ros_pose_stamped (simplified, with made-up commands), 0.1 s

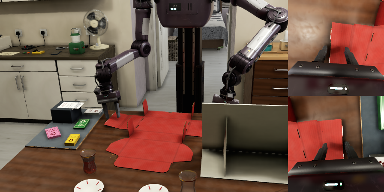R 462 -284 28, 16 21 -96, 3 -98 -21, 52. L 449 237 36, 18 -20 -96, 2 -98 21, 52. Base. Camera 1732 338 658, -88 -31 -35, -32 95 -5
right_pose: {position: {x: 0.4617, y: -0.2844, z: 0.0281}, orientation: {x: -0.991, y: -0.004, z: -0.082, w: 0.106}}
right_gripper: {position: 0.0520}
left_pose: {position: {x: 0.4487, y: 0.2369, z: 0.0357}, orientation: {x: 0.991, y: 0.020, z: 0.086, w: 0.103}}
left_gripper: {position: 0.0520}
base: {forward: 0.0000, left: 0.0000, turn_left: 0.000}

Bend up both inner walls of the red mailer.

right_pose: {position: {x: 0.4617, y: -0.2810, z: 0.0244}, orientation: {x: -0.991, y: -0.004, z: -0.083, w: 0.106}}
left_pose: {position: {x: 0.4490, y: 0.2320, z: 0.0243}, orientation: {x: 0.990, y: 0.018, z: 0.087, w: 0.105}}
base: {forward: 0.0000, left: -0.0002, turn_left: 0.000}
